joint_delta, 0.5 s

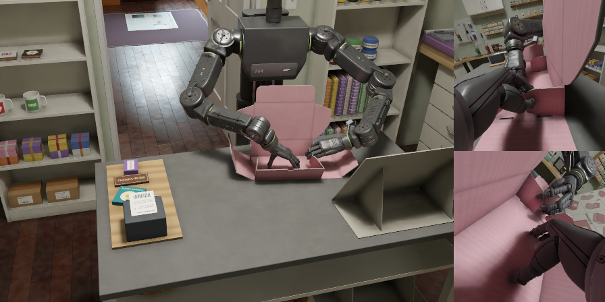R joints 54 31 -67 87 84 -61 -42, 505 -37 13, 1 2 -100, 7 100 2, 81, tips 13 -7 103, 18 89 104, 4 92 105, -10 90 102, -23 88 86. L joints 62 42 -82 77 138 -63 -57, 471 92 49, -46 -40 -80, -28 91 -29, 11, tips 11 -37 103, 21 -46 104, 3 -74 105, -10 -75 102, -20 -77 91. Torso joints 752. Base. Camera 1923 -443 975, -85 12 -52, 13 99 1

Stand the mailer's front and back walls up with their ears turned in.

R500496495490500494495489t501501501i500500500m502489503r500499500l500500500 L483494503503461502421489t505490495i497510496m500499500r500500500l492501501 T499 B500500500
